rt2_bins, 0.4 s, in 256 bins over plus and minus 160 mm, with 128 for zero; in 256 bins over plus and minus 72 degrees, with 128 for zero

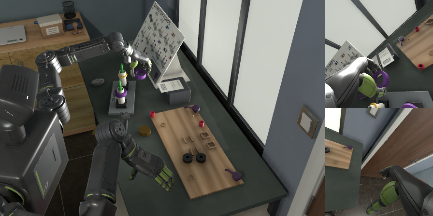R 426 -2 281, 0 0 -100, 100 0 0, 96, tips 15 -12 123, 21 106 124, 4 106 125, -13 107 122, -28 104 102. L 256 685 173, -6 9 -99, -86 -50 1, 48, tips 15 -15 124, 21 -78 125, 4 -79 126, -12 -73 122, -27 -74 109. Base. Camera 565 -705 1183, -11 75 -65, 99 15 0

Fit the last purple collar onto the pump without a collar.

0 128 128 128 128 128 128 0 128 128 128 128 128 128 128 128 128 128 128 128 128 128 128 69 169 146 130 129 128 166 128 128 128 128 128 128 128 128 128 128 128 128 128 128 128 128 128 128
